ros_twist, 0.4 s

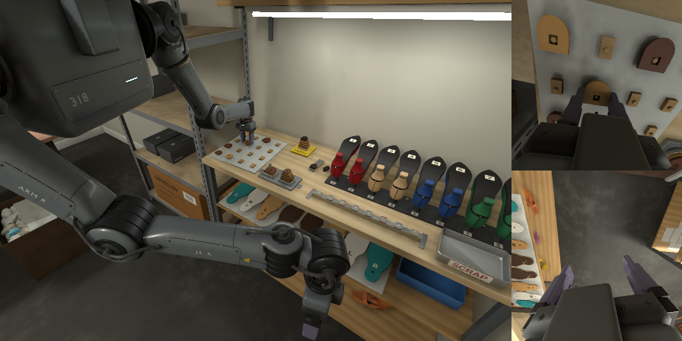R 584 -90 115, 0 0 -100, 0 -100 0, 94. L 74 716 31, 0 0 -100, 97 -23 0, 46. Base. Camera 577 -374 699, -32 75 -59, 93 36 -4

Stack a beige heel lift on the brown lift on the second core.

right_twist: {linear: {x: 0.000, y: 0.000, z: 0.000}, angular: {x: 0.00, y: 0.00, z: 0.00}}
right_gripper: {position: 0.094}
left_twist: {linear: {x: 0.049, y: -0.052, z: 0.060}, angular: {x: 0.00, y: 0.00, z: 0.00}}
left_gripper: {position: 0.036}
cmd_vel: {linear: {x: 0.000, y: 0.000}, angular: {z: 0.000}}
